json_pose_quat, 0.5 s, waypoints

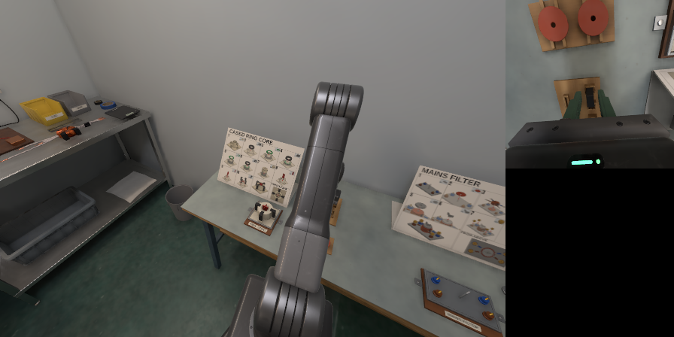R 567 -78 63, 0 0 -100, 17 99 0, 30. Base. Camera -87 27 790, 72 25 -64, 32 -95 0
{"arm": {"position": [0.567, -0.078, 0.063], "rotation": [0.001, -0.083, -0.997, 0.000], "gripper": 0.030}, "base": [0.000, 0.000, 0.000]}

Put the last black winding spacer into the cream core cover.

{"arm": {"position": [0.567, -0.078, 0.055], "rotation": [0.002, -0.086, -0.996, 0.001]}, "base": [0.000, -0.001, 0.001]}
